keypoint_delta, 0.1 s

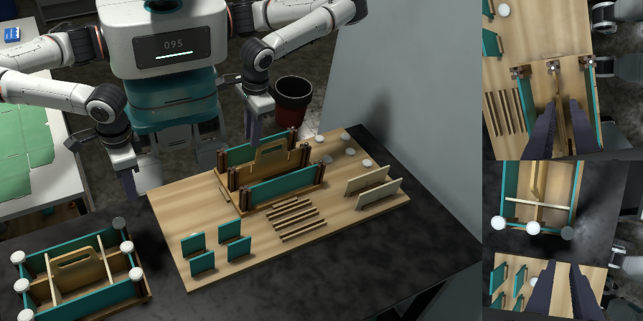R -242 770 635, 0 100 0, -43 0 90, 22. L 48 777 831, 0 100 1, -43 -1 90, 22. Base. Camera 986, 2 72 69, 100 -2 0

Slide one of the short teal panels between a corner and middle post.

R500500500500500500500500500 L486510448500500498500500498 B500500500
